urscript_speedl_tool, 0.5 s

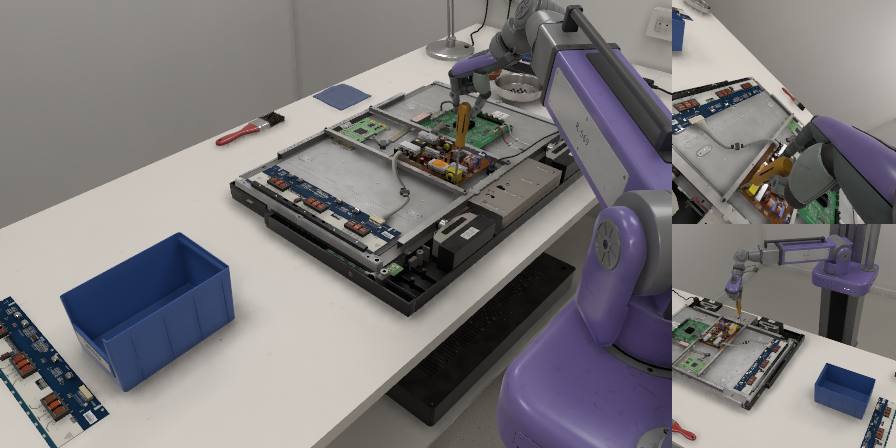R 246 546 1115, -1 100 0, -80 -1 59, 2, tips 15 30 122, 16 62 122, 7 32 70, -8 29 64, -17 31 57. Camera 1596, -1 59 80, 100 2 0

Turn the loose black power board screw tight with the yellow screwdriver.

speedl(in_tool([0.002, 0.002, 0.002, 0.01, 0.01, 1.46]), a=5)
rq_move(255)
set_thumb([0.000, 0.000, 0.000])
set_index([0.000, 0.000, 0.000])
set_middle([0.000, 0.000, 0.000])
set_ring([0.000, 0.000, 0.000])
set_little([0.000, 0.000, 0.000])
